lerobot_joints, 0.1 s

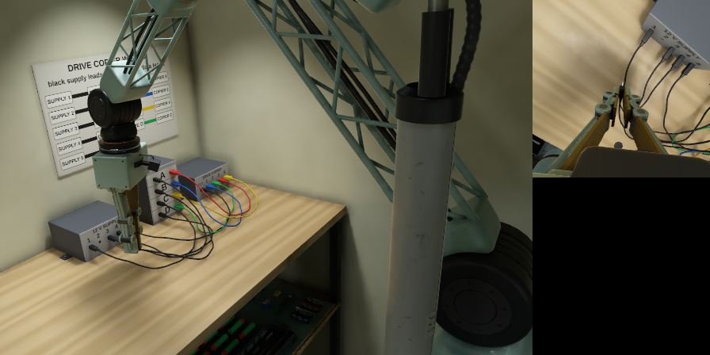R joints -26 34 103 3 41 -28, 713 354 79, 1 5 -100, 79 -62 -2, 10. Torso joints 39. Base. Camera -292 537 613, 81 -46 -37, -51 -86 -5
{"j1.pos": -26.5, "j2.pos": 34.3, "j3.pos": 102.5, "j4.pos": 3.1, "j5.pos": 41.4, "j6.pos": -27.7, "grip.pos": 6, "t1.pos": 38.7, "forward.pos": 0.0, "left.pos": 0.0, "turn_left.pos": 0.0}

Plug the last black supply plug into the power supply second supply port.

{"j1.pos": -26.8, "j2.pos": 37.7, "j3.pos": 95.9, "j4.pos": 1.4, "j5.pos": 42.5, "j6.pos": -10.2, "grip.pos": 0, "t1.pos": 38.6, "forward.pos": 0.0, "left.pos": 0.0, "turn_left.pos": 0.0}
